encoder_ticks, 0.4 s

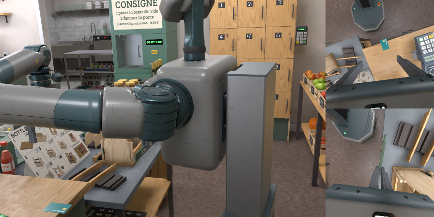R joints 99 68 -121 129 -102 70 -34, 439 -364 133, 0 1 -100, 100 10 0, 8. L joints 99 32 -82 110 -79 99 -101, 543 119 360, 0 0 -100, 0 100 0, 128. Torso joints 745. Base. Camera -264 891 724, 42 -87 -28, -91 -42 -5
3172,2822,675,3510,886,2843,1663,8,3169,2413,1113,3297,1149,3175,900,128,745,0,0,2048

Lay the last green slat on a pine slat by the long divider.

3221,2852,710,3307,1013,2890,1359,0,3169,2413,1113,3297,1149,3176,900,128,745,0,0,2048
